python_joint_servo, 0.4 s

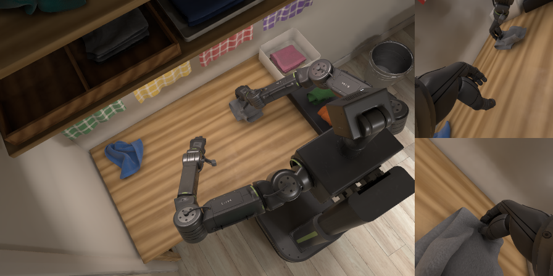R joints 71 4 -116 65 27 -52 100, 597 30 829, 14 0 -99, 99 3 14, 0, tips 11 36 103, 18 48 106, 3 48 106, -11 41 102, -23 42 92. L joints 105 85 -138 114 -98 19 174, 431 332 931, 6 -4 -100, -82 57 -7, 42, tips 12 -12 104, 18 -67 105, 3 -67 105, -10 -67 102, -23 -69 92. Torso joints 803. Base. Camera -59 452 2288, 36 -11 -93, -52 -85 -10
right.servo_j([1.239, 0.062, -2.029, 1.133, 0.474, -0.903, 1.743])
right.gripper.move(0.000)
right.move_thumb(0.011, 0.036, 0.103)
right.move_index(0.018, 0.048, 0.106)
right.move_middle(0.003, 0.048, 0.106)
right.move_ring(-0.011, 0.041, 0.102)
right.move_little(-0.023, 0.042, 0.092)
left.servo_j([1.833, 1.476, -2.404, 1.994, -1.718, 0.329, 3.029])
left.gripper.move(0.042)
left.move_thumb(0.012, -0.012, 0.104)
left.move_index(0.018, -0.067, 0.105)
left.move_middle(0.003, -0.067, 0.105)
left.move_ring(-0.010, -0.067, 0.102)
left.move_little(-0.023, -0.069, 0.092)
torso.move(0.803)
base.move(0.000, 0.000, 0.000)

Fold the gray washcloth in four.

right.servo_j([1.250, 0.051, -2.048, 1.111, 0.495, -0.884, 1.746])
right.gripper.move(0.004)
right.move_thumb(0.012, 0.031, 0.104)
right.move_index(0.018, 0.049, 0.105)
right.move_middle(0.003, 0.050, 0.105)
right.move_ring(-0.010, 0.050, 0.102)
right.move_little(-0.024, 0.051, 0.092)
left.servo_j([1.834, 1.476, -2.403, 1.993, -1.716, 0.330, 3.027])
left.move_index(0.018, -0.067, 0.106)
left.move_ring(-0.010, -0.068, 0.102)
left.move_little(-0.023, -0.069, 0.091)
